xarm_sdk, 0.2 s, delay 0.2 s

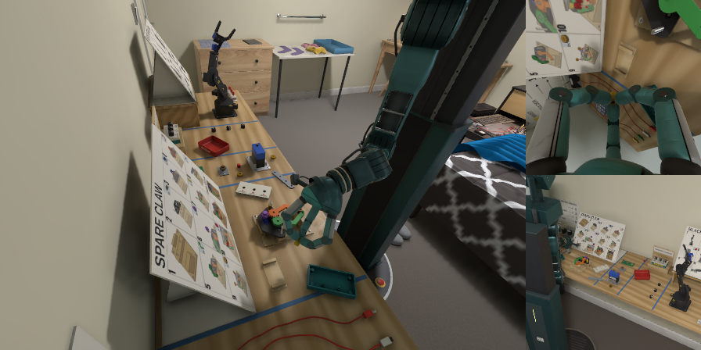R 489 131 106, 62 20 -76, -74 49 -47, 7, tips 0 -12 135, 10 6 136, -11 6 136. Base. Camera 736 353 565, -42 -65 -64, -86 51 5
arm.set_servo_cartesian([488.7, 130.7, 105.9, -148.2, 26.6, -108.0])
arm.set_gripper_position(43)
arm.move_thumb(0.0, -12.1, 135.5)
arm.move_index(10.2, 5.9, 135.5)
arm.move_middle(-10.6, 6.1, 135.7)
base.move(0.0, 0.0, 0.0)

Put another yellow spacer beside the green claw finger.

arm.set_servo_cartesian([473.3, 64.1, 96.1, -168.8, 12.8, -130.1])
arm.set_gripper_position(0)
arm.move_thumb(0.0, -8.3, 133.2)
arm.move_index(3.7, 2.2, 130.9)
arm.move_middle(-4.1, 2.4, 131.1)
